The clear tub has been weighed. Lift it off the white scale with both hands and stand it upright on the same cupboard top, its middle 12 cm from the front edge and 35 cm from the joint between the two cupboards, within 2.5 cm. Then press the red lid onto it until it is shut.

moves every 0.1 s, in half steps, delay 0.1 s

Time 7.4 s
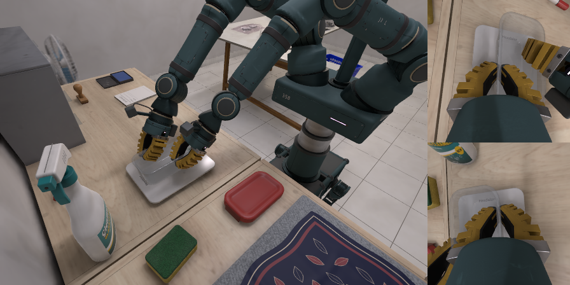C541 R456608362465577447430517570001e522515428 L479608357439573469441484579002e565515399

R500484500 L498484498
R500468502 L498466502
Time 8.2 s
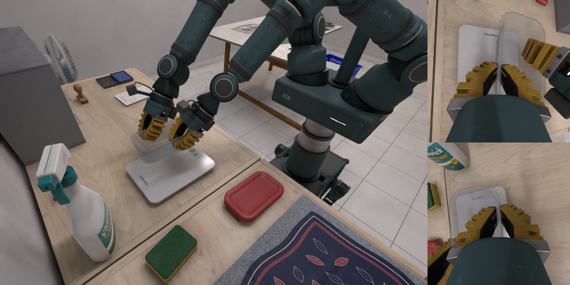C541 R454600376460577450437517576001e522505436 L476599368436573475448483584002e568508401

R493504604500518498500 L484502589498520500500
R490502606500518498500e467500624 L481504591500520500500
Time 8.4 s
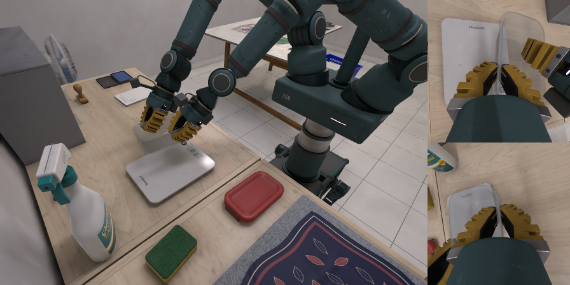C541 R453600386457577453443517580001e517503449 L475599377435573479454484587002e568508404

R493504600500518500500e483500601 L484506585500518502500
R495506600502520500500e491500592 L486506587500520502500
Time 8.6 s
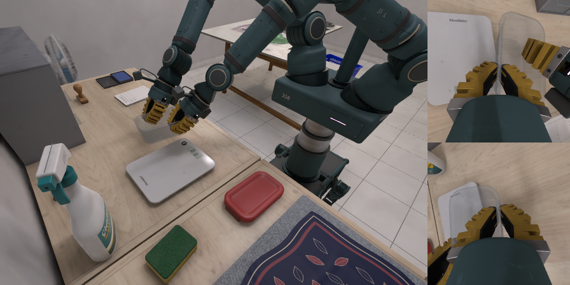C541 R451600400453577457450517585001e512504468 L472600389433573485462483591002e567508409

R493508600502518500500e496500580 L484508587500518500500
R493510592500516498500e501500566 L484510579500518500500
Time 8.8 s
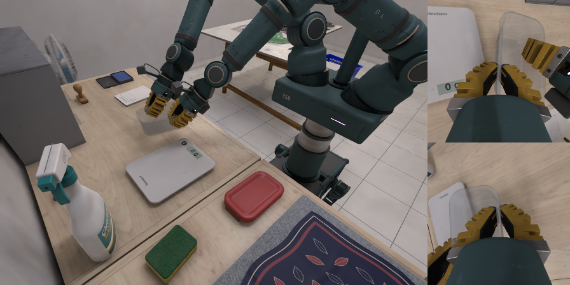C541 R451601408450577460454517587001e511504473 L471600396432573489467483593002e567509410

R495510572500514498500e502500550 L488510561498514500500
R498512556500512500500e501502536 L490510549498512500500
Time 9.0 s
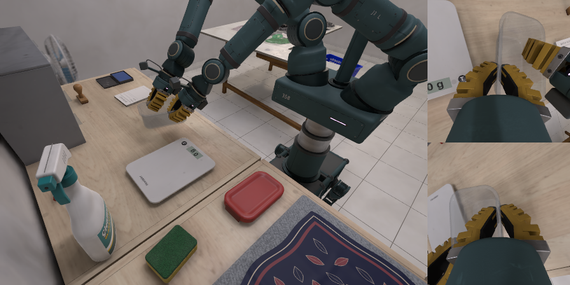C541 R450602417449577462459517590001e511504481 L469601404432573493472483595002e567510412

R497510544502508500500e500502526 L491510539500508502500
R497512536502506500500e500506524 L494512532500506502500
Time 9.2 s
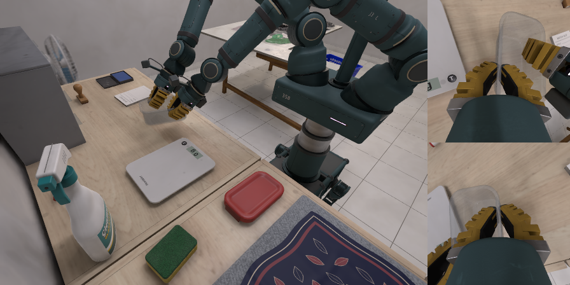C541 R449603422447577464463517591001e511504485 L468602408432573495476484596002e566511414

R500516530500506498500 L494516526500506500500
R500520526500506498500 L494520522500506500500
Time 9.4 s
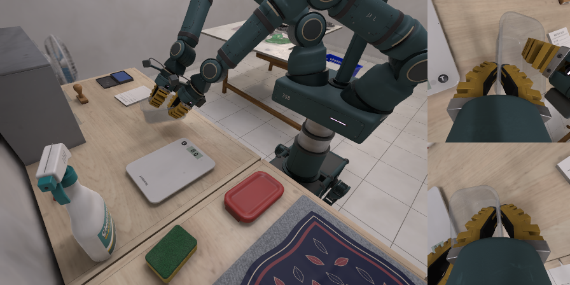C541 R449604426446577466465517592001e511505488 L468604411431573497478483596002e565512415

R499526516 L495526514
R500534506 L498532506e492524526
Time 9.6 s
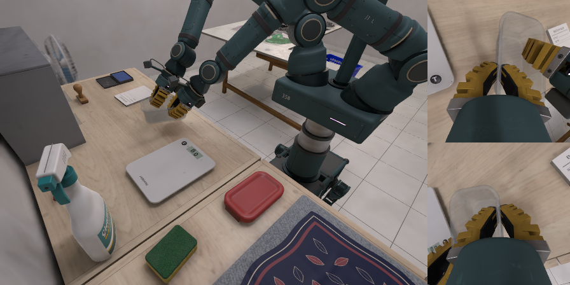C541 R449606428446577467467517593001e511507491 L467606414431573498480483596002e565514415

R502534500 L500532500e492524526
R502528502 L500528500
